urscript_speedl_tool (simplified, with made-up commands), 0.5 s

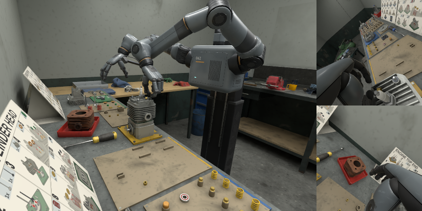R -238 147 990, 2 100 1, -83 2 -56, 96, tips 17 -21 118, 30 113 120, 6 114 121, -19 114 117. L -24 191 752, 1 100 1, -66 0 75, 7, tips 17 -30 108, 25 -62 109, 6 -44 75, -13 -41 67. Base. Camera 379, 1 29 96, 100 -4 0

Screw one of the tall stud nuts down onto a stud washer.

right: speedl(in_tool([0.000, 0.000, 0.000, 0.00, 0.00, 0.00]), a=5)
right: rq_move(0)
right: set_thumb([0.000, 0.000, 0.000])
right: set_index([0.000, 0.000, 0.000])
right: set_middle([0.000, 0.000, 0.000])
right: set_ring([0.000, 0.000, 0.000])
left: speedl(in_tool([-0.001, 0.000, -0.013, -0.01, 0.06, 0.15]), a=5)
left: rq_move(237)
left: set_thumb([0.000, 0.000, 0.000])
left: set_index([0.000, -0.002, 0.000])
left: set_middle([0.000, 0.000, 0.000])
left: set_ring([0.000, 0.000, 0.000])
set_base([0.000, 0.000, 0.000])
